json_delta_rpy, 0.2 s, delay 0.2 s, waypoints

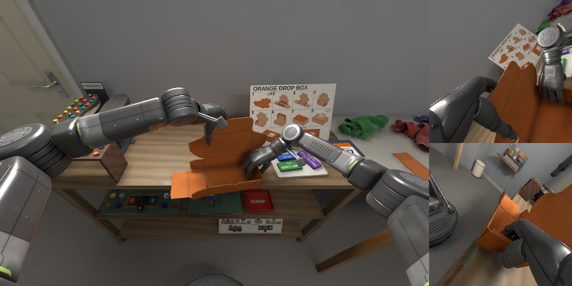R 506 -169 833, -2 10 -100, -15 98 10, 21, tips 15 30 125, 21 66 125, 4 66 125, -12 66 122, -27 63 109. L 543 -8 1039, 21 -13 -97, -83 51 -24, 96, tips 16 12 123, 21 -106 124, 4 -106 126, -12 -107 122, -28 -105 102. Base. Head 0 42. Camera 90 -1 1408, 72 0 -69, 0 -100 0

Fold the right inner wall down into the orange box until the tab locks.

{"right": {"position": {"x": 3.0, "y": -3.6, "z": 18.7}, "rotation": {"roll": 12.8, "pitch": 1.8, "yaw": 0.6}, "grip": 0.31, "thumb": {"thumb_x": 0.1, "thumb_y": -4.3, "thumb_z": 0.2}, "index": {"index_x": 0.0, "index_y": 5.5, "index_z": 0.1}, "middle": {"middle_x": 0.0, "middle_y": 5.4, "middle_z": 0.2}, "ring": {"ring_x": 0.0, "ring_y": 5.3, "ring_z": 0.1}, "little": {"little_x": 0.0, "little_y": 5.4, "little_z": 0.1}}, "left": {"position": {"x": 0.6, "y": -0.4, "z": -0.2}, "rotation": {"roll": -0.1, "pitch": 0.3, "yaw": 0.0}, "thumb": {"thumb_x": -0.7, "thumb_y": -0.9, "thumb_z": 0.6}, "index": {"index_x": 0.2, "index_y": 1.1, "index_z": 0.7}, "little": {"little_x": 0.0, "little_y": -0.2, "little_z": 0.1}}, "base": {"forward": -0.1, "left": 0.2, "turn_left": 0.0}, "head": {"pan": 0.2, "tilt": 0.0}}
